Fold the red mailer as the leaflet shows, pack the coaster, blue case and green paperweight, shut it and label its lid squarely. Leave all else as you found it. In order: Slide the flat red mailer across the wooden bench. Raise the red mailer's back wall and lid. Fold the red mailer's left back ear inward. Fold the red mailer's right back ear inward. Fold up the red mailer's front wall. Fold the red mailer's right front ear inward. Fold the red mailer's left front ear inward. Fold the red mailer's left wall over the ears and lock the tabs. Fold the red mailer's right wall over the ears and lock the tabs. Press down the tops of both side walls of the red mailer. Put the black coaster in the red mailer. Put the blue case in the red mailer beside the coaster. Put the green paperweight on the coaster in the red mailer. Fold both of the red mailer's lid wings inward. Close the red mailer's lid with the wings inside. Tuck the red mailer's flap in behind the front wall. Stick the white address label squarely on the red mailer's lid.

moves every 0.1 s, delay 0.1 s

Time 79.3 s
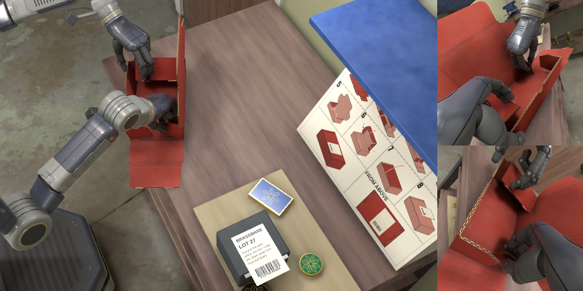C557 R468762440531595494519500598000t517542622i525554624m504553622r490543556l478542551e401740366 L448756481508595469422525558059t515491624i524416625m507416625r490459566l479461559e353726495

L507499501500506500500m499501500
R498510497
L499500499500500500500
hold
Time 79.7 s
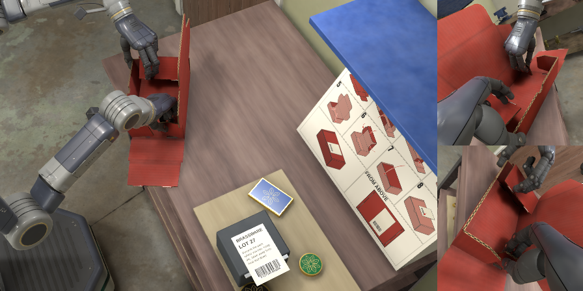C557 R468762440531595494519500598000t517542622i524555624m504553622r490543556l478542551e401740366 L450756482506595469426525562060t515491624i524416625m506417625r490459566l479461559e357724496

Lt500498500
L500500500499500500500m500499500
L501501501494502502500
L501502501489504503500
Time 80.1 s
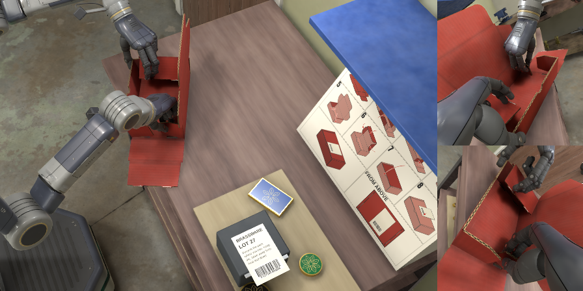C557 R468762440531595494519500598000t517542622i524555624m504553622r490543556l478542551e401740366 L450756482505593465426527562059t515490624i524416625m506416625r490459566l479461559e358723496

L501502502487504504500t499498500
L500503501487504504500
L500507499492503502500m500501500
L501511497497500500500
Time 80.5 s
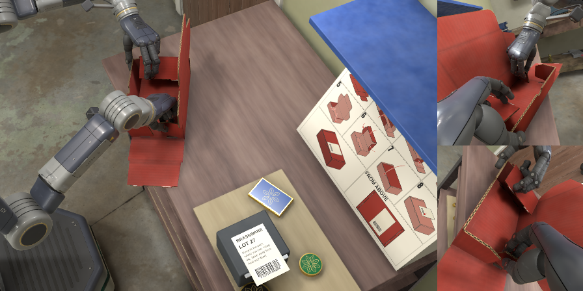C557 R468762440531595494519500598000t517542622i524555624m504553622r490543556l478542551e401740366 L450757482498586449429535561058t515489624i524416625m506416625r490459565l479461559e364720497

R498507498 L501512496500493499500
R499505499 L502512496500487498500t499500500r500500502e479517492
R499505500 L503511497498485497500
L503511497497484497500
